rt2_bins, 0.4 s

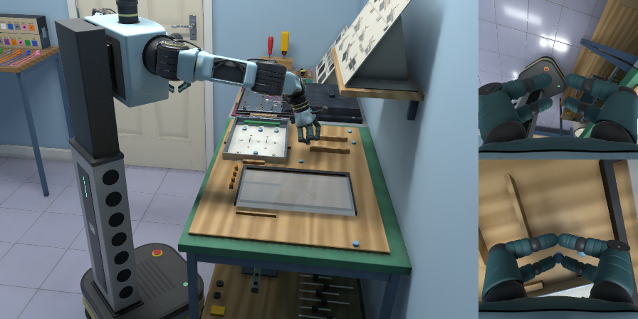R 562 -360 73, 21 -35 -91, -87 -50 -1, 0, tips 19 -8 108, 19 7 107, -19 12 109, -19 -11 109. L 373 289 113, 0 0 -100, 86 -51 0, 15, tips 19 16 109, 19 -15 109, -19 -15 109, -19 16 109. Base. Camera -547 -1335 777, 54 69 -47, 79 -61 2

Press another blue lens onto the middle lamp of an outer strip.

0 115 209 121 126 128 166 255 128 129 128 128 127 128 128 127 128 128 128 128 128 128 128 128 128 128 221 128 128 128 128 128 128 128 128 128 128 128 128 128 128 128
